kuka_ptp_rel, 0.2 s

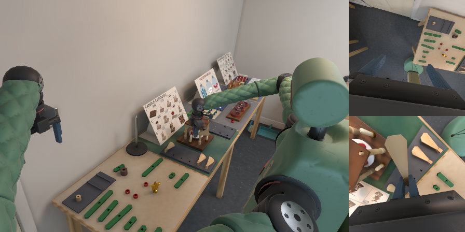R joints 90 79 -109 113 -97 71 -14, 626 -524 173, 0 1 -100, -76 65 1, 11. L joints 110 59 -92 103 104 -103 45, 742 363 575, 0 0 -100, 0 -100 0, 110. Torso joints 770. Base. Camera 129 680 1051, 41 -76 -50, -86 -51 6

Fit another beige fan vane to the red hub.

R: PTP_REL {A1 0.67, A2 1.15, A3 1.37, A4 -0.85, A5 1.37, A6 1.63, A7 5.85}
R: GRIP(0.1)
